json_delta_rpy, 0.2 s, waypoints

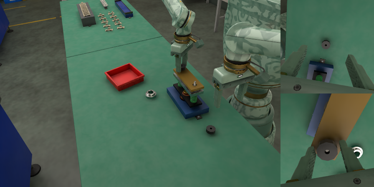R 371 -76 157, 1 1 -100, 82 57 1, 45. L 369 239 207, -1 0 -100, 100 -2 -1, 72. Base. Camera 774 669 687, -21 -75 -62, -94 33 -8

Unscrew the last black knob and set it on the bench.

{"right": {"position": {"x": -0.5, "y": 0.2, "z": -0.4}, "rotation": {"roll": -0.1, "pitch": 0.5, "yaw": -29.0}}, "left": {"position": {"x": 0.0, "y": 0.1, "z": -0.1}}, "base": {"forward": 0.1, "left": -0.1, "turn_left": 0.0}}
